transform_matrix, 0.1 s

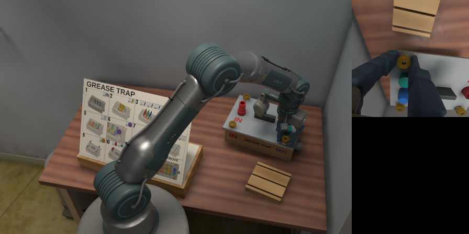R 241 -577 140, 0 0 -100, 74 67 0, 27. Base. Camera -573 -78 1197, 69 -10 -72, -20 -98 -6
matrix: -0.673 0.739 -0.001 0.241 0.739 0.673 0.000 -0.577 0.000 -0.001 -1.000 0.140; gripper: 0.027
base: 0.000 0.000 0.000

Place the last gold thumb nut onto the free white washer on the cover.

matrix: -0.205 0.979 0.002 0.244 0.979 0.205 -0.006 -0.584 -0.007 0.001 -1.000 0.140; gripper: 0.021
